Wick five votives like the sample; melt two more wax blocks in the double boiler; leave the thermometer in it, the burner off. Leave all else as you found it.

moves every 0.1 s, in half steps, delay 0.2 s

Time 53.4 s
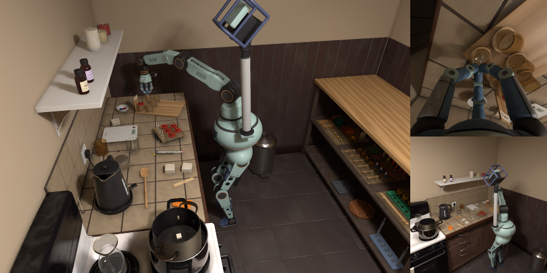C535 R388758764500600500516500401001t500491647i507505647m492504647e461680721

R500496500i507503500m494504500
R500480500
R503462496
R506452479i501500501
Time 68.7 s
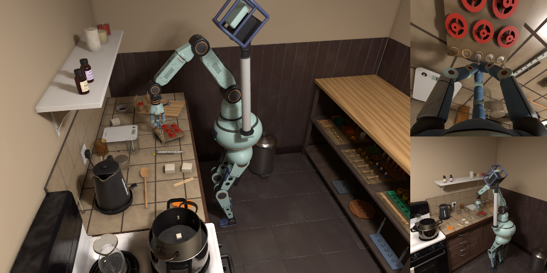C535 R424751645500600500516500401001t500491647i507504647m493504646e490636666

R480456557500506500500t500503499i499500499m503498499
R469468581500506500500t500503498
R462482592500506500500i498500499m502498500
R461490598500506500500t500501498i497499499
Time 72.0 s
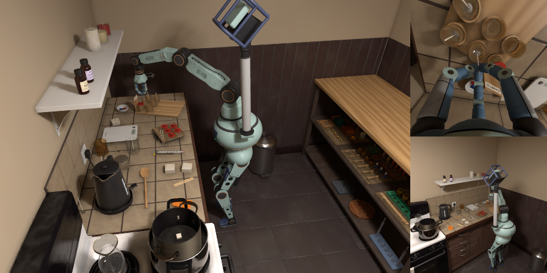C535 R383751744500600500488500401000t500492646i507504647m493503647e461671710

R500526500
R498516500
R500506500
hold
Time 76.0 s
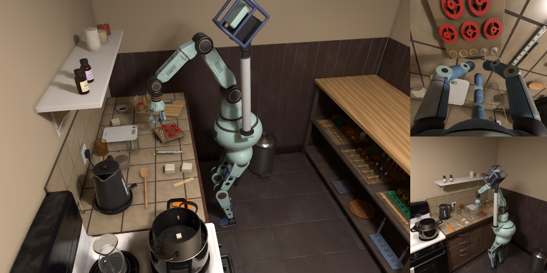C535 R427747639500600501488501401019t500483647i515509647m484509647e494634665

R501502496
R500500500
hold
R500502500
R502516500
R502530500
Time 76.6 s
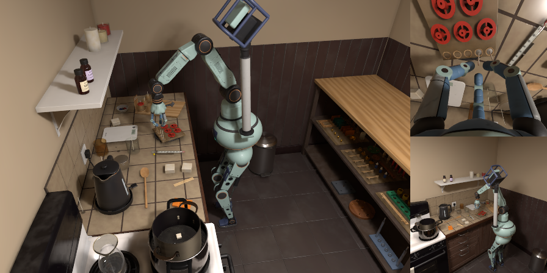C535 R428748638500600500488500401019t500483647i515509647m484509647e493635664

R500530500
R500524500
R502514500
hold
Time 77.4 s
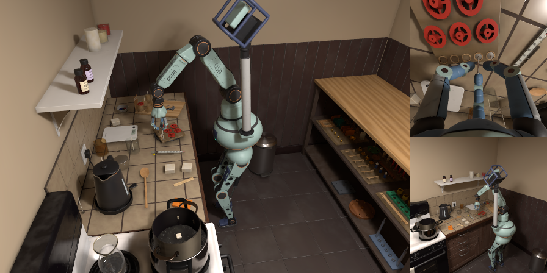C535 R428755638500600500488500401019t500483647i515509647m485509647e491637663

Rt500503500
Rt500503500i497498500m503498500
Rt500503500
Rt500503500i497499500m502498500
Rt500503500i497499500m503498500
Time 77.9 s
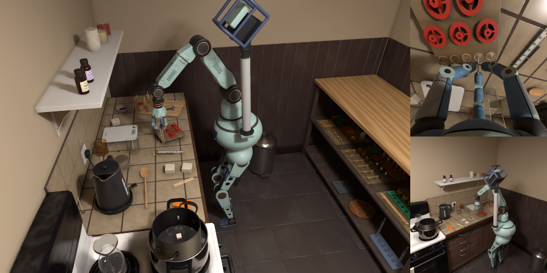C535 R428755638500600500488500401010t500488647i511506647m488507647e491637663

Rt500503500i497498500
Ri497498500m503499500
Rm503499500
Rt500501500
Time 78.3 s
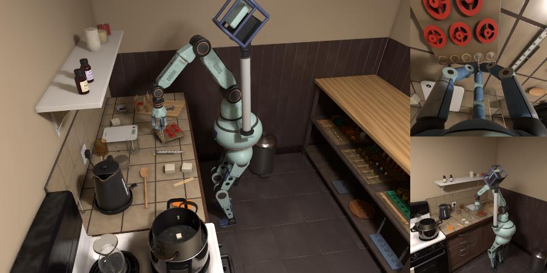C535 R428755638500600500488500401003t500491647i508505647m491505647e491637663

hold
R500498500m502498499
R500486500t500502499m503497498
R500472502i499499499
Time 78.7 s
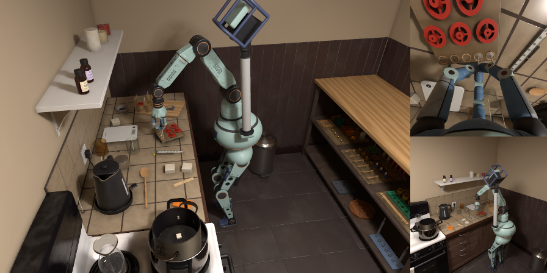C535 R428754638500600500488500401001t500491647i507504647m492505647e491637663

R497460514m503497498
R491452531t500503499i500500499
R484456558m503498498
R478468583i499500499
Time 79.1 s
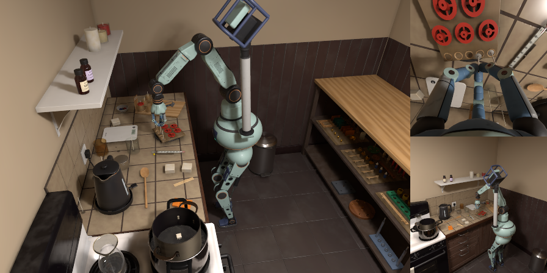C535 R427746641500600500488500401000t500492647i508504647m493504647e495634666

R476480597t500502499i498499499
R474490603
R474498603
R472500603
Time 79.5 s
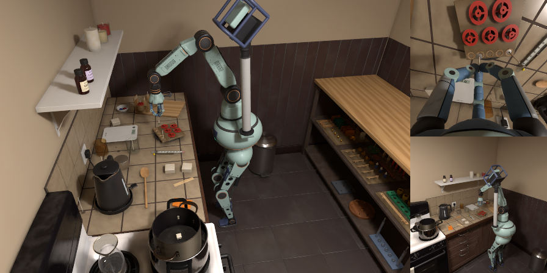C535 R422741661500600499488499401000t500493647i508504647m493504646e495633673

R472500603
R474502603
R472500603
R472500603
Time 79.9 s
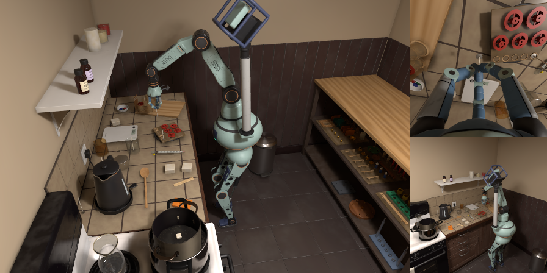C535 R416741684500600499488499401000t500493647i508504647m493504646e491634680

R474500603
R474502603
R474500603
R474500603
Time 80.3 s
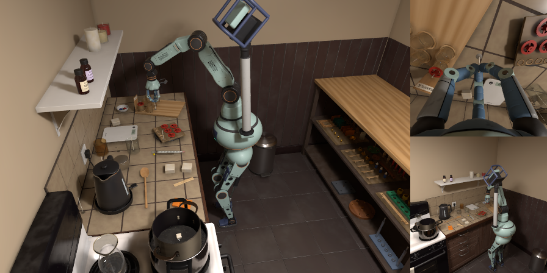C535 R410741706500600499488499401000t500493647i508504647m493504646e485639689

R472500603
R473500599
R478502587
R483502572
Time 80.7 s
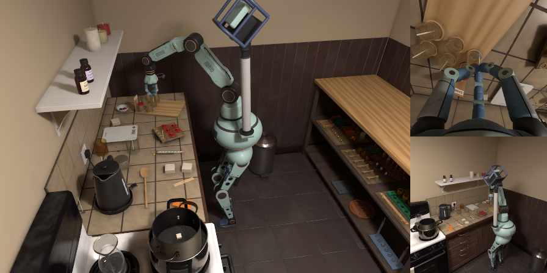C535 R404741729500600499488499401000t500493647i508504647m493504646e479646699

R487508550
R491512533
R497510516
hold
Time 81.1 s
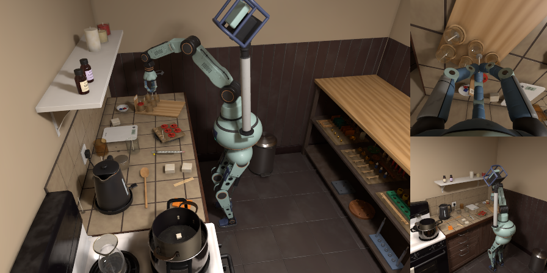C535 R401743741500600499488499401000t500493647i508504647m493504646e475651706

R500500498502500500500
hold
R500502500
R500516502
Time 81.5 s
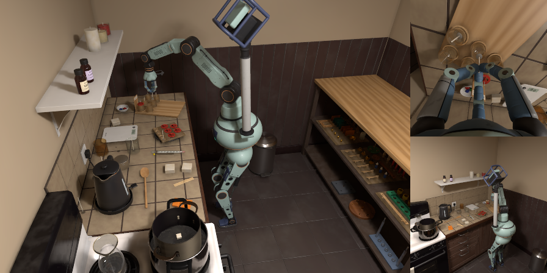C535 R401743742500600500488500401000t500493647i508504647m493504646e475651706

R499530504
R500542502
R500548500
R500544500
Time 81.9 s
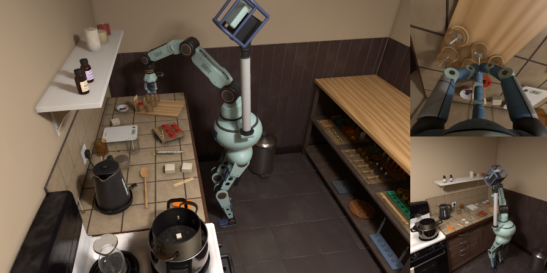C535 R401749742500600500488500401000t500493647i508504647m493504646e473653706

R500536500
R500524500
R500514500
R500508500
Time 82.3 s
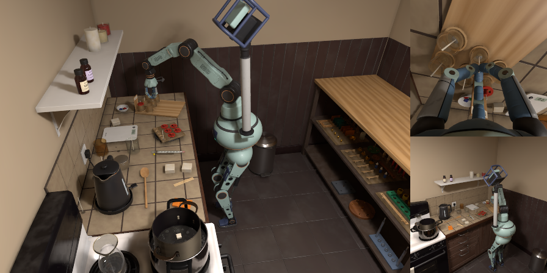C535 R401757742500600500488500401000t500493647i508504647m493504646e471656707

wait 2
Rt500499500i499500500m500500501
Rt500499500i499500500m500500501
Ri501501500m499500500
Rt500497500i503502500m498501499
Rt500495500i505503500m496502499
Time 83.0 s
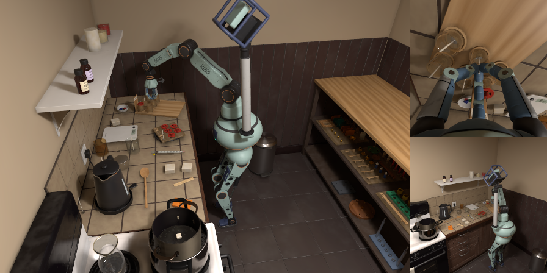C535 R401758742500600500488500401001t500492646i508505647m493504647e471656707

R500498500t500492500i507504500m493504500
R500480500
R501460496t500496500
R506450479
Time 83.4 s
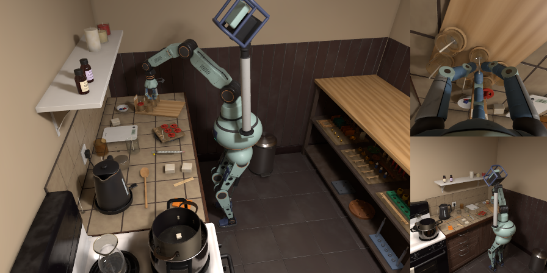C535 R401756742500600500488500401015t500484646i514508646m487507646e471656707

R511450457m499501500
R518464432
R524482413
R524494403
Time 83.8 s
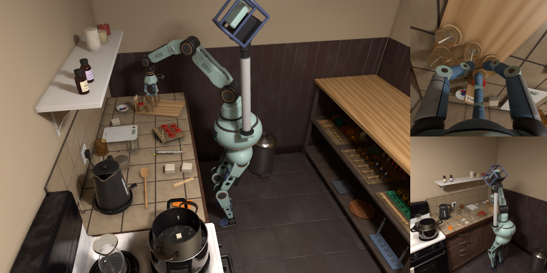C535 R404747733500600500488500401019t500483646i515509647m485509646e477648701

R525498401498500500500
R527500401
R527500401
R526500403
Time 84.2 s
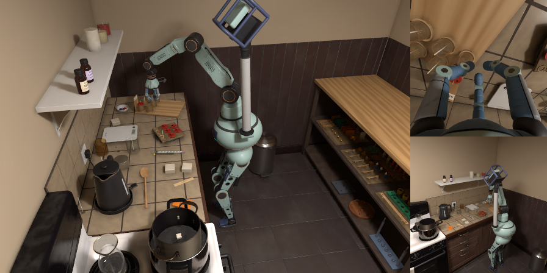C535 R409746712500600500488500401019t500483646i515509647m485509646e483641691

R526500403
R524500403
R526500403
R526500403
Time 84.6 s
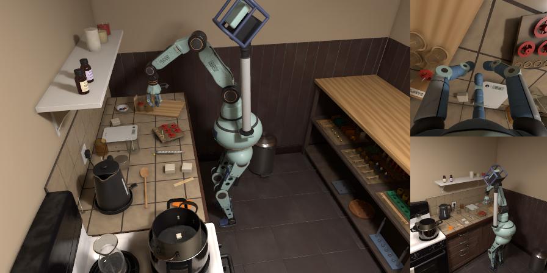C535 R415746690500600501488501401019t500483646i515509647m485509646e488636682

R526500403
R526500403
R526500403
R524500403
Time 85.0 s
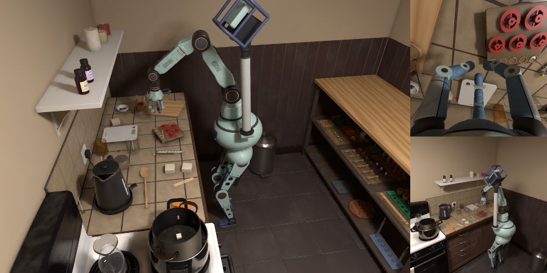C535 R421746669500600501488501401019t500483646i515509647m485509646e493634675

R524500405
R526500405
R526500405
R524500417
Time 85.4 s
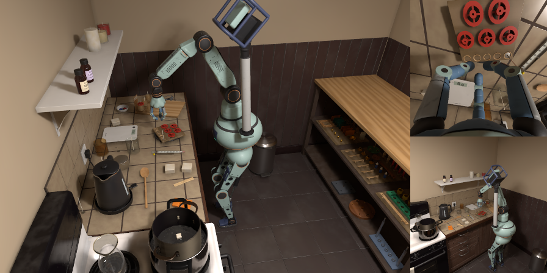C535 R427746647500600501488501401019t500483646i515509647m485509646e495633668

R518502432
R512508451
R507512469
R503510486
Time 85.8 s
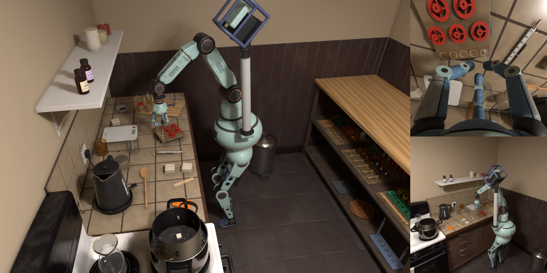C535 R431747632500600501488501401019t500483646i515509647m485509646e496634662

R501504496
hold
hold
R502516502
R504530503
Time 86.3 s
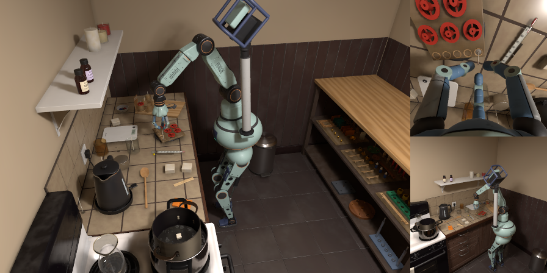C535 R432748630500600500488500401019t500483646i515509647m485509646e495634661

R502530500
R500524500
R500514500
hold
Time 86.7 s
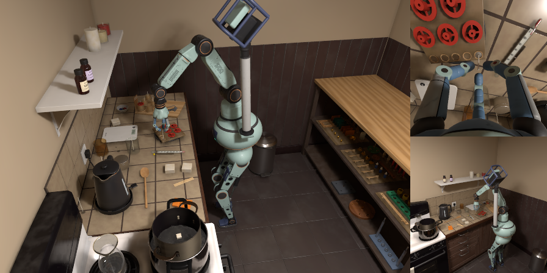C535 R432753630500600500488500401019t500483646i515509647m485509646e492636660

hold
Rt500503500i498498500m502498500
hold
Rt500503500i497498500m502498500
Rt500503500i497499500m503499500
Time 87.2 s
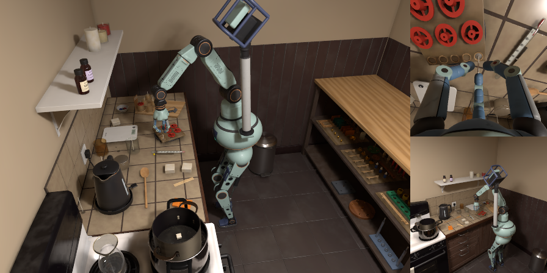C535 R432754630500600500488500401017t500484646i515508647m486508646e492636660

Rt500503500i497499500m503499500
Rt500503500i497499500m503499500
Rt500503500i497498500m503498500
Rt500503500
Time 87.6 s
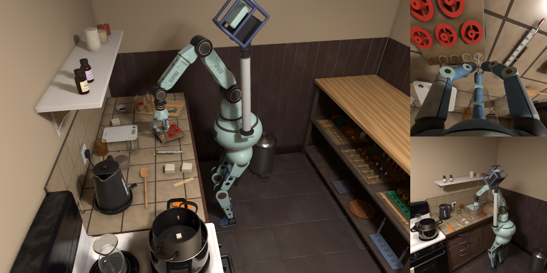C535 R432754630500600500488500401010t500488646i512507647m489507647e492636660

Ri498498500m502498500
Ri497498500m502499500
Rt500501500i498499500m502499500
hold
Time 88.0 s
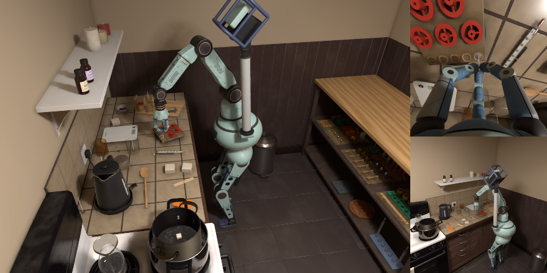C535 R432754630500600500488500401003t500491646i509505647m491505647e492636660

R500498500t500502500m502499500
R500488500m503498499
R500476502t500502500
R496462511t500502499m503497498
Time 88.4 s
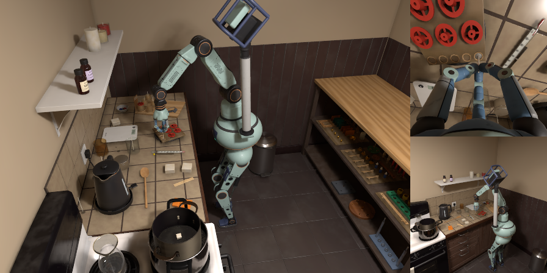C535 R432754630500600500488500401001t500492647i508504647m492505647e493636660

R490456527i498499499
R481462553t500502498i497499498m502498498
R472474576t500501498
R467486589i496498498m501499499
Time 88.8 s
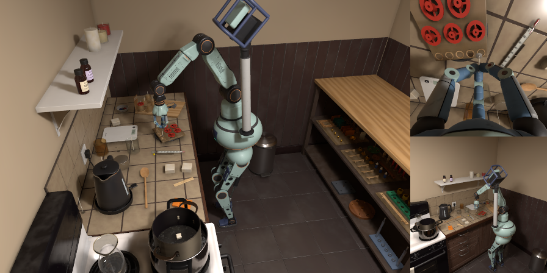C535 R431746635500600500488500401000t500492647i508504647m493504647e496633665

R466496593
R467500591
R467500591
R466500593
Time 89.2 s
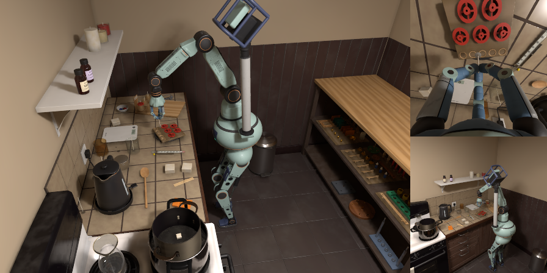C535 R423743654500600500488500401000t500492646i506504646m493504647e494633671

R464500593
R466500593
R466500593
R466500593
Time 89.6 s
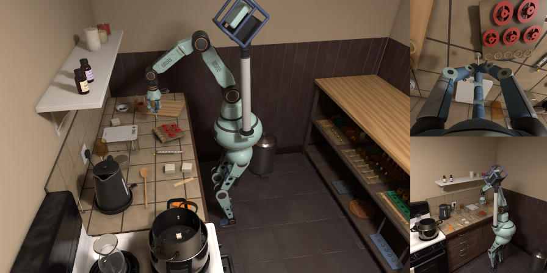C535 R416743674500600499488499401000t500492646i506504646m492504647e489636678

R467500591
R465500589
R467500591
R467500591
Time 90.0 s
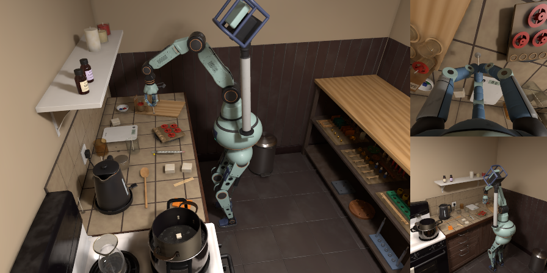C535 R408743695500600499488499401000t500492646i506504646m492504647e483640686

R467500589
R471500578
R477500563
R482500547
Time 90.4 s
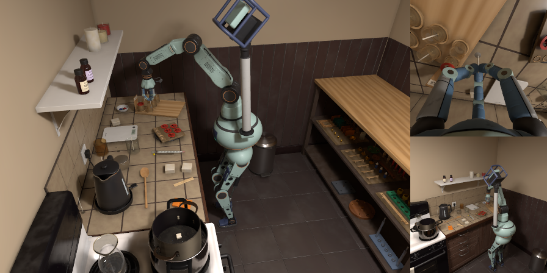C535 R401743715500600499488499401000t500492646i506504646m492504647e477646694

R487500534
R494502517
R499500504
hold
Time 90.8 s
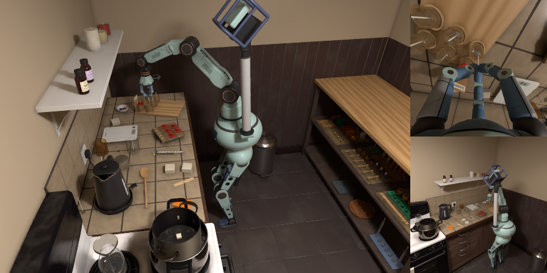C535 R397743724500600499488499401000t500492646i506504646m492504647e474649698

hold
R496516497
R495532497
R496546497
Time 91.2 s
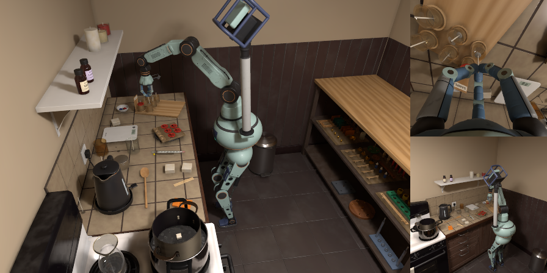C535 R397743724500600500488500401000t500492646i506504646m492504647e474650698

R498550498
R500544500
R500536500
R500524500
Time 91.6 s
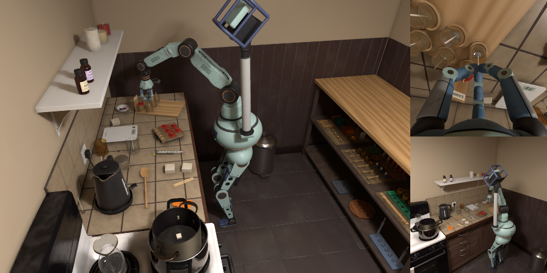C535 R397753724500600500488500401000t500492646i506504646m492504647e471653699

R500516500
R500508500
hold
hold
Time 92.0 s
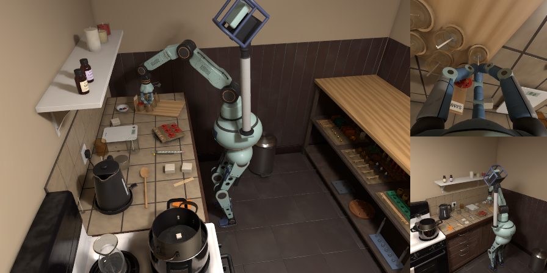C535 R397758724500600500488500401000t500492646i506504646m493504646e469654699

Rt500500501i501500501m501500500
Ri501500500m501500500
Rt500499500m499501500
Rt500497499i502502500m497502500
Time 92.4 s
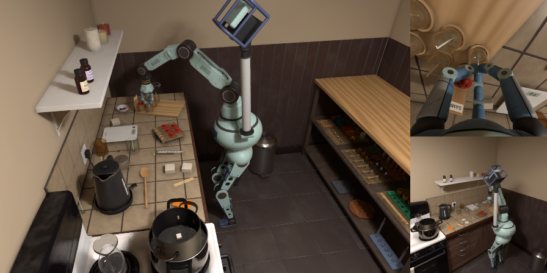C535 R397758724500600500488500401000t500491646i507504646m493504647e470654699

Rt500495499i504503500m495503500
Rt500489500i511506500m490506500
Rt500491501
hold
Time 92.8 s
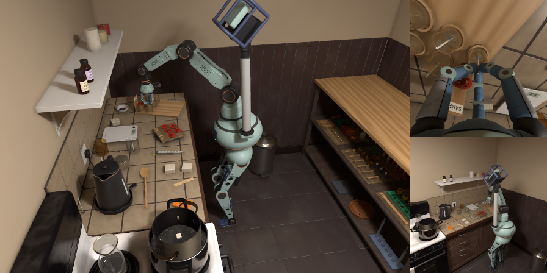C535 R397758724500600500488500401008t500487646i509506646m489506646e469655699

hold
Rt500499500
hold
hold
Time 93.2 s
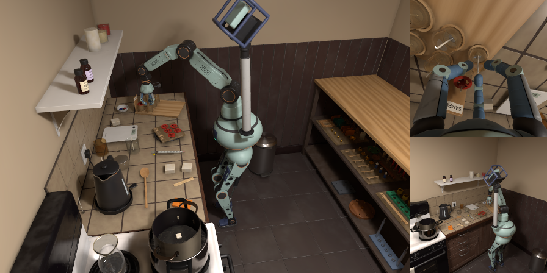C535 R397758724500600500488500401026t500479646i518510646m482510647e469655699

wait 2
R500498500
R500480500
R503464496
R515462477
R526468452
R537482432
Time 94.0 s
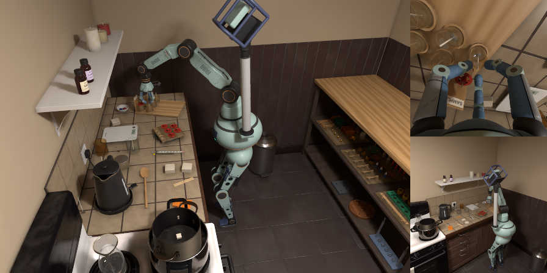C535 R397753723500600500488500401026t500479646i518510646m482510647e472651697

R545494420
R548498416
R548500416
R549502414
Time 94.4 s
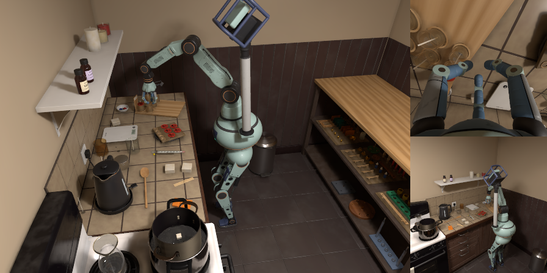C535 R406750707500600500488500401026t500479646i518510646m482510647e481642689

R547502414
R547502414
R548506416
R548514416
